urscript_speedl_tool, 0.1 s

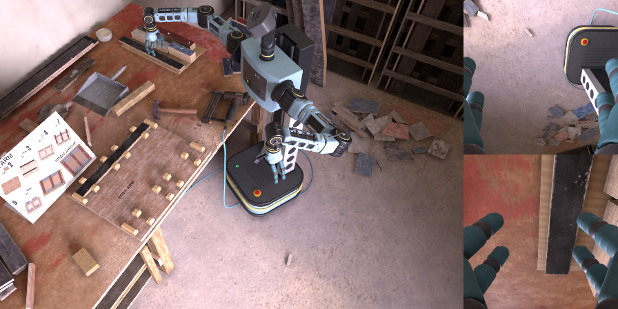R -455 1460 1820, 0 100 0, 53 0 85, 65, tips 19 -41 131, 19 40 131, -19 40 131, -19 -41 131. L 148 1337 903, 0 100 0, -52 0 86, 112, tips 19 66 131, 19 -66 131, -19 -66 131, -19 66 131. Base. Camera 2382, -1 81 59, 100 1 0

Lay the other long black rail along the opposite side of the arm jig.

speedl(in_tool([0.000, 0.000, 0.000, 0.00, 0.00, 0.00]), a=5) # right
rq_move(107) # right
set_thumb([0.000, 0.000, 0.000]) # right
set_index([0.000, 0.000, 0.000]) # right
set_middle([0.000, 0.000, 0.000]) # right
set_ring([0.000, 0.000, 0.000]) # right
speedl(in_tool([0.000, 0.000, 0.000, 0.00, 0.00, 0.00]), a=5) # left
rq_move(0) # left
set_thumb([0.000, 0.000, 0.000]) # left
set_index([0.000, 0.000, 0.000]) # left
set_middle([0.000, 0.000, 0.000]) # left
set_ring([0.000, 0.000, 0.000]) # left
set_base([-0.003, -0.030, -0.09])
